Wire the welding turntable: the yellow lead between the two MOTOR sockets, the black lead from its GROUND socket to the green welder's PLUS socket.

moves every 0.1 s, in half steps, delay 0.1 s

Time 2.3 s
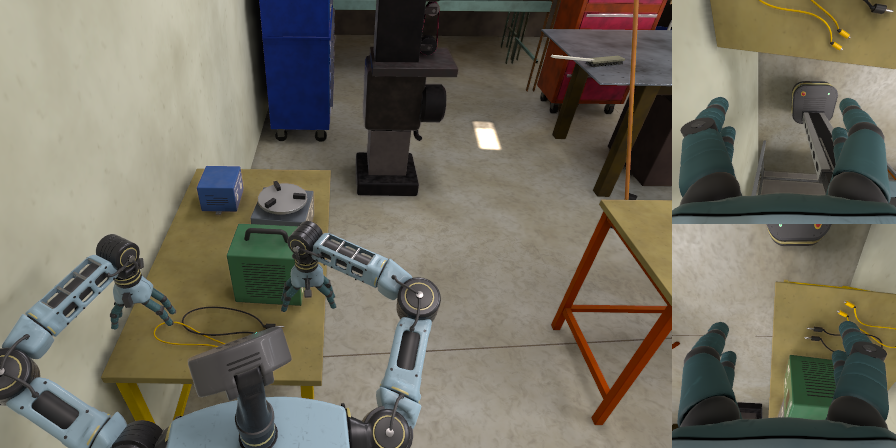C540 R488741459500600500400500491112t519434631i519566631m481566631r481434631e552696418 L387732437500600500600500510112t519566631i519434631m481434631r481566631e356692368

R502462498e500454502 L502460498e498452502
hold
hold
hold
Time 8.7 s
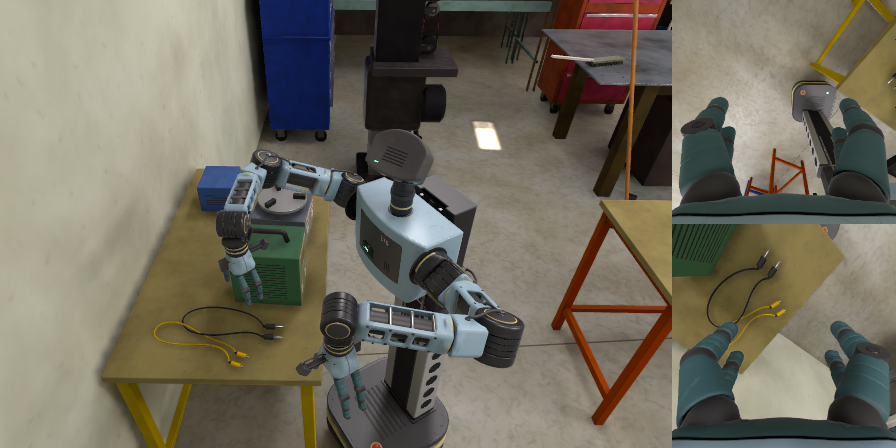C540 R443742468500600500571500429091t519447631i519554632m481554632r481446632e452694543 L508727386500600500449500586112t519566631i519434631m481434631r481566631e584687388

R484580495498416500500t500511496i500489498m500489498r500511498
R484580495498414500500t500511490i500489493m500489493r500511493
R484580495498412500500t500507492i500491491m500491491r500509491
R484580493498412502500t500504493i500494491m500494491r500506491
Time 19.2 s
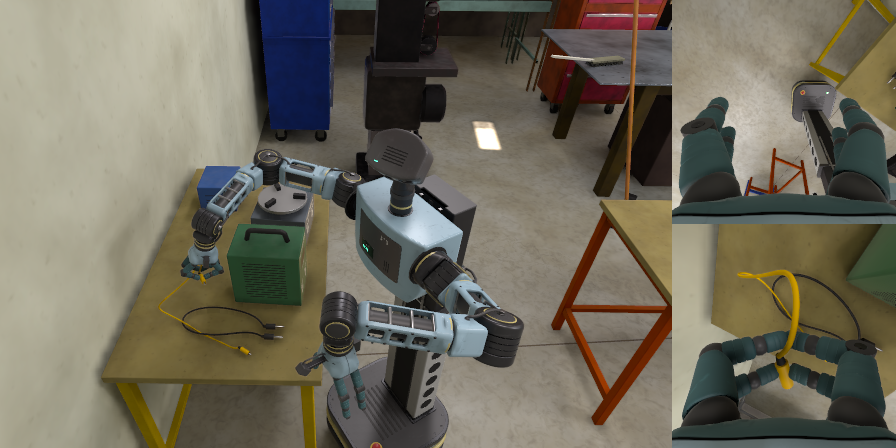C540 R400759505472596498590527533000t519497609i519507610m481511607r481488608e453705574 L508726386500600500449500586112t519566631i519434631m481434631r481566631e584686388

R460390598491534516500
R460390598489534516500
R460390600489534516500
R460390598487534517500
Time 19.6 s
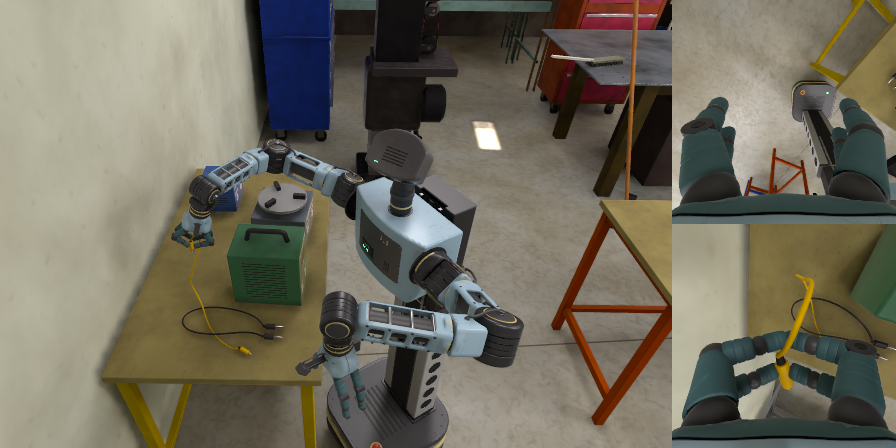C540 R392741521463593498592537513000t519497609i519507610m481511607r481488608e458702584 L508726386500600500449500586112t519566631i519434631m481434631r481566631e584687388

R460390598487534519500
R460390596487534519500
R462390596485532519500
R462390596485532517500
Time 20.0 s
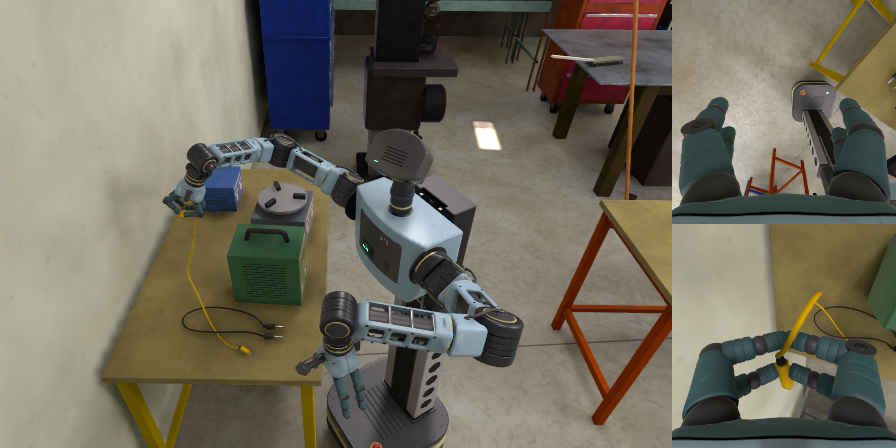C540 R385723537453588499588546492000t519497609i519507610m481511607r481488608e462701589 L508726386500600500449500586112t519566631i519434631m481434631r481566631e584687388

R462390598483532517500
R460392598483530519500e508472500
R462392596483530519500e508468494
R462392594483530519500
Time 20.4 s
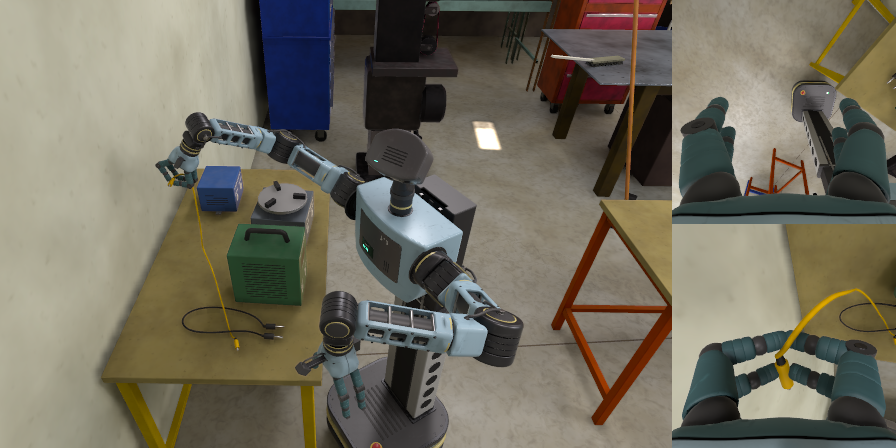C540 R377705553445584498581552472000t519497609i519507610m481511607r481488608e463697589 L508726387500600500449500586112t519566631i519434631m481434631r481566631e584687388

R463394591483528519500
R469410575487524517500
R476432559490520512500
R487458535494512508500
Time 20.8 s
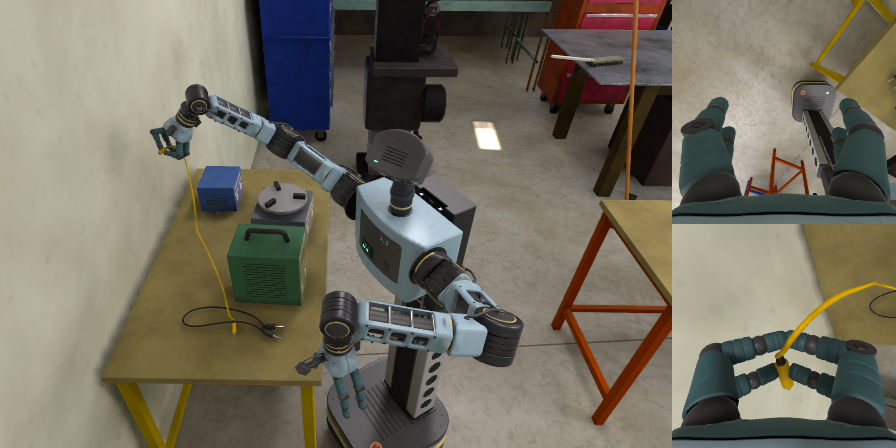C540 R371688567438578499570555455000t519497609i519507610m481511607r481488608e463691586 L508726387500600500449500586112t519566631i519434631m481434631r481566631e584687388

hold
hold
hold
hold
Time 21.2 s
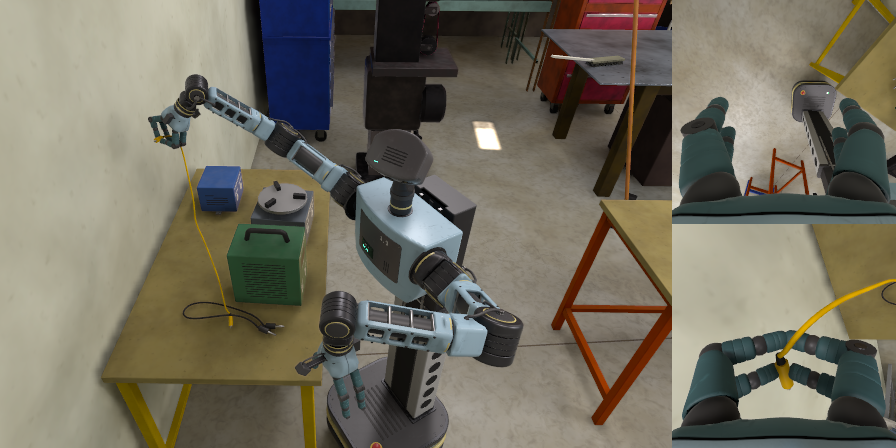C540 R369685570436577500567556451000t519497609i519507610m481511607r481488608e463690585 L508726386500600500449500586112t519566631i519434631m481434631r481566631e584687388

hold
hold
hold
R504498498
